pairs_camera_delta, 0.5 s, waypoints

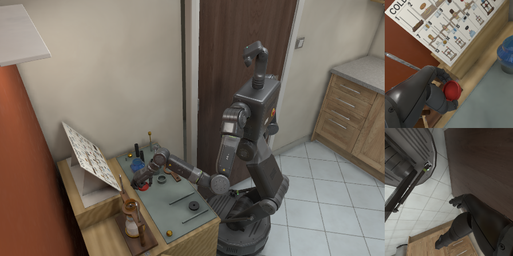R 358 155 2046, 90 39 18, -32 34 88, 96, tips 15 -12 123, 21 106 124, 4 106 125, -13 107 122, -28 104 102. L -252 296 1462, 0 80 60, 98 -12 17, 49, tips 15 -15 124, 24 -79 125, 6 -78 125, -10 -42 56, -22 -42 51. Base. Camera 2055, 0 -80 -59

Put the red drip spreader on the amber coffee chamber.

R: position x=+0 y=+0 z=+0 | L: position x=+0 y=-7 z=-171 rotation rx=+0.1 ry=-2.4 rz=-2.2 grip=-14 thumb thumb_x=+1 thumb_y=-18 thumb_z=-3 index index_x=-1 index_y=+9 index_z=-1 middle middle_x=+0 middle_y=+10 middle_z=-2 ring ring_x=+0 ring_y=+0 ring_z=+0 little little_x=+0 little_y=+0 little_z=+0 | base forward=+0 left=+0 turn_left=+0.0
